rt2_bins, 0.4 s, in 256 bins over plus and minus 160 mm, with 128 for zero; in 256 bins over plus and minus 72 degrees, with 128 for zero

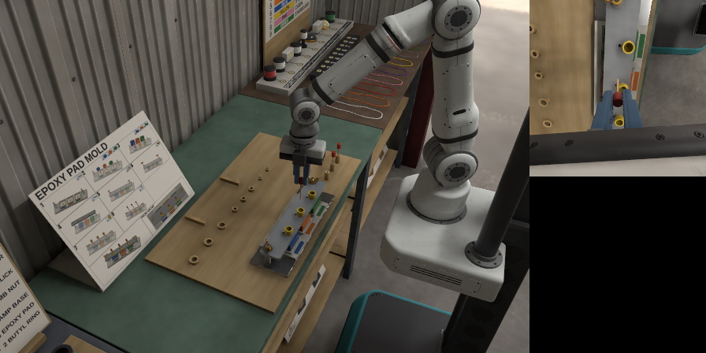R 408 169 176, 0 0 -100, -99 -12 1, 12. Base. Camera 96 1122 986, 31 -71 -63, -92 -40 0

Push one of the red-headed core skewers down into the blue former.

0 131 193 123 127 128 127 236 128 128 128
